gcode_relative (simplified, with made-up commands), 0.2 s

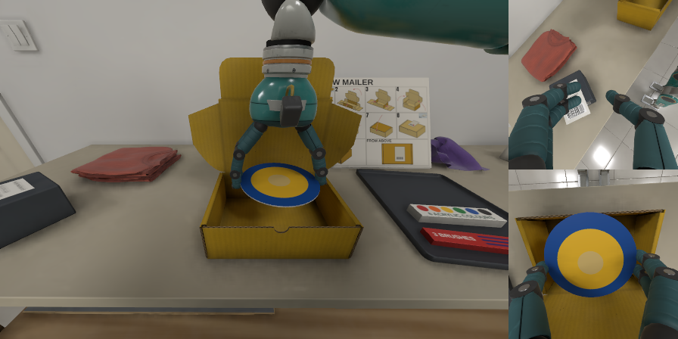R 444 -38 916, 0 1 -100, 0 100 1, 123, tips 0 -75 145, 12 66 147, -12 65 147. L 361 435 999, 50 -41 -77, -80 -55 -23, 36, tips 0 27 146, 12 -26 146, -12 -25 146. Base. Head 0 28. Camera 199 0 1059, 88 0 -47, 0 -100 0

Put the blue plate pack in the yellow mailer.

T1 G91 G1 X8.7 Y-0.5 Z-12.0 A0.0 B0.0 C0.5 S108.0
T2 G91 G1 X0.0 Y0.0 Z0.0 A0.0 B0.0 C0.0 S36.0
